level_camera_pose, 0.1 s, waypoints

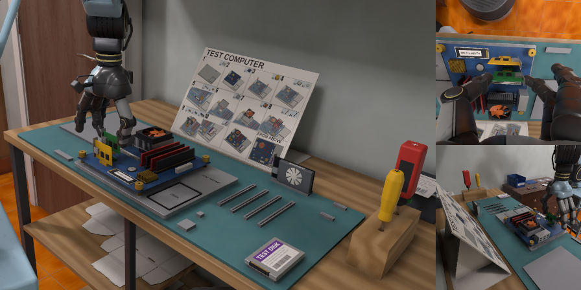R -237 407 987, 0 100 1, -75 0 66, 60, tips 0 -44 175, 30 95 176, 0 40 178, -30 95 176. Base. Camera 514, 3 39 92, 100 -8 0
R441602497500600501425500566060t500500500i500500500m500500500r500500500 B500500500

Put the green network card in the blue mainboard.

R441602497500600502424499565047t500531491m500454483
